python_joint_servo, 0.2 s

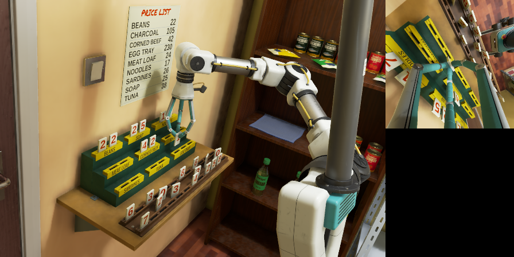R joints 128 37 -100 97 112 -94 -72, 650 -159 132, -4 0 -100, -65 76 2, 1, tips 0 -6 198, 9 5 199, -5 2 199. Torso joints 178. Base. Camera -80 733 711, 54 -72 -43, -74 -65 17
arm.servo_j([2.241, 0.640, -1.753, 1.688, 1.949, -1.638, -1.260])
arm.gripper.move(0.001)
arm.move_thumb(0.000, -0.006, 0.198)
arm.move_index(0.009, 0.005, 0.199)
arm.move_middle(-0.005, 0.002, 0.199)
torso.move(0.178)
base.move(0.000, 0.000, 0.000)

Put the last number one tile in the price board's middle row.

arm.servo_j([2.215, 0.531, -1.745, 1.442, 1.943, -1.695, -1.389])
arm.gripper.move(0.005)
arm.move_thumb(0.000, 0.005, 0.194)
arm.move_index(-0.007, -0.005, 0.192)
arm.move_middle(0.010, -0.006, 0.192)
torso.move(0.182)
